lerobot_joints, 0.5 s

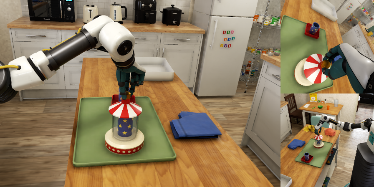R joints 35 48 80 66 -87 -35, 521 -488 203, 0 0 -100, 86 51 0, 18, tips 13 29 124, 23 63 125, 5 63 125, -10 41 57, -21 40 52. Torso joints 416. Base. Camera 83 -1068 535, 59 69 -41, 77 -63 6
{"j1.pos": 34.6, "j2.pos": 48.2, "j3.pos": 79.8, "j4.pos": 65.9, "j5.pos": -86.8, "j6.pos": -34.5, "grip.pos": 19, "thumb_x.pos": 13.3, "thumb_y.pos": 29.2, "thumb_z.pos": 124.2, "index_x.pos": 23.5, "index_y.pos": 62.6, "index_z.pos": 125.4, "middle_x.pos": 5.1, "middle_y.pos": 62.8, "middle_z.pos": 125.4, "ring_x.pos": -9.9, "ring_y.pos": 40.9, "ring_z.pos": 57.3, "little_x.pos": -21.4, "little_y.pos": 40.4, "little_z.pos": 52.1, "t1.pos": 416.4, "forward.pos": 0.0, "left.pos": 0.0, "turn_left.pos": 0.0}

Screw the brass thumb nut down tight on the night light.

{"j1.pos": 26.2, "j2.pos": 49.0, "j3.pos": 90.9, "j4.pos": 53.6, "j5.pos": -79.4, "j6.pos": -6.9, "grip.pos": 4, "thumb_x.pos": 19.6, "thumb_y.pos": 60.1, "thumb_z.pos": 111.6, "index_x.pos": 21.1, "index_y.pos": 47.4, "index_z.pos": 119.9, "middle_x.pos": 5.0, "middle_y.pos": 47.2, "middle_z.pos": 118.5, "ring_x.pos": -9.8, "ring_y.pos": 43.3, "ring_z.pos": 55.6, "little_x.pos": -21.5, "little_y.pos": 41.5, "little_z.pos": 51.2, "t1.pos": 416.4, "forward.pos": 0.0, "left.pos": 0.0, "turn_left.pos": 0.0}
